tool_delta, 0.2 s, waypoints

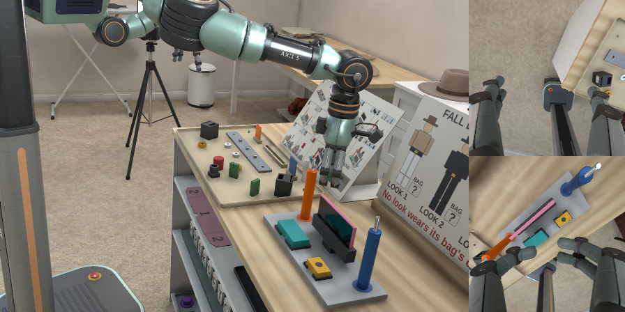R 236 442 890, 0 100 -1, -30 -1 -95, 28, tips 0 -23 129, 12 22 131, -12 21 130. L -141 427 1767, 1 100 0, 61 0 -80, 126, tips 0 75 145, 12 -74 147, -12 -74 147. Base. Camera 643, 3 41 91, 100 -8 0

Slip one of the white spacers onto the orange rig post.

R502501502501499499501t500500500i500500500m500500500 L501506500501499500500 B499546500
